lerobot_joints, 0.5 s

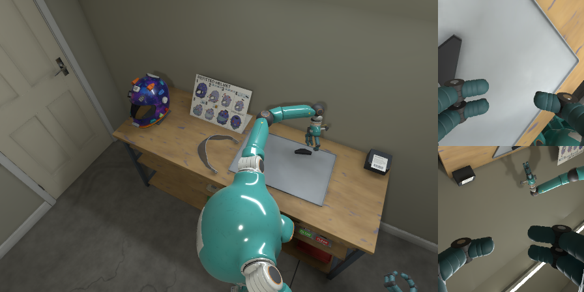R joints 58 54 -31 61 -28 80 26, 564 -197 1061, 2 100 -2, -92 3 39, 34, tips 0 -26 130, 12 25 130, -12 25 131. L joints 39 87 -24 72 -67 93 -87, 420 510 944, -1 -41 -91, 13 -90 41, 45, tips 0 32 130, 12 -30 131, -12 -30 131. Torso joints 468. Base. Camera -74 -445 2211, -3 62 -79, 100 -1 -5
{"right_j1.pos": 58.5, "right_j2.pos": 54.5, "right_j3.pos": -31.3, "right_j4.pos": 61.1, "right_j5.pos": -27.5, "right_j6.pos": 79.9, "right_j7.pos": 26.1, "right_grip.pos": 27, "right_thumb_x.pos": 0.0, "right_thumb_y.pos": -26.0, "right_thumb_z.pos": 129.9, "right_index_x.pos": 11.5, "right_index_y.pos": 24.7, "right_index_z.pos": 130.4, "right_middle_x.pos": -11.5, "right_middle_y.pos": 25.0, "right_middle_z.pos": 130.7, "left_j1.pos": 38.6, "left_j2.pos": 87.0, "left_j3.pos": -24.2, "left_j4.pos": 72.4, "left_j5.pos": -67.4, "left_j6.pos": 92.9, "left_j7.pos": -87.3, "left_grip.pos": 36, "left_thumb_x.pos": 0.0, "left_thumb_y.pos": 32.0, "left_thumb_z.pos": 129.6, "left_index_x.pos": 11.5, "left_index_y.pos": -30.2, "left_index_z.pos": 131.2, "left_middle_x.pos": -11.5, "left_middle_y.pos": -30.4, "left_middle_z.pos": 130.9, "t1.pos": 468.1, "forward.pos": 0.0, "left.pos": 0.0, "turn_left.pos": 0.0}

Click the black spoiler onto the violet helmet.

{"right_j1.pos": 58.5, "right_j2.pos": 54.5, "right_j3.pos": -31.3, "right_j4.pos": 61.0, "right_j5.pos": -27.5, "right_j6.pos": 79.9, "right_j7.pos": 26.1, "right_grip.pos": 27, "right_thumb_x.pos": 0.0, "right_thumb_y.pos": -25.8, "right_thumb_z.pos": 129.9, "right_index_x.pos": 11.5, "right_index_y.pos": 24.8, "right_index_z.pos": 130.3, "right_middle_x.pos": -11.5, "right_middle_y.pos": 25.1, "right_middle_z.pos": 130.6, "left_j1.pos": 30.5, "left_j2.pos": 87.4, "left_j3.pos": -26.5, "left_j4.pos": 71.0, "left_j5.pos": -77.7, "left_j6.pos": 83.6, "left_j7.pos": -107.9, "left_grip.pos": 36, "left_thumb_x.pos": 0.0, "left_thumb_y.pos": 32.2, "left_thumb_z.pos": 129.6, "left_index_x.pos": 11.5, "left_index_y.pos": -30.4, "left_index_z.pos": 131.2, "left_middle_x.pos": -11.5, "left_middle_y.pos": -30.2, "left_middle_z.pos": 130.9, "t1.pos": 468.1, "forward.pos": -0.1, "left.pos": 0.1, "turn_left.pos": 0.0}
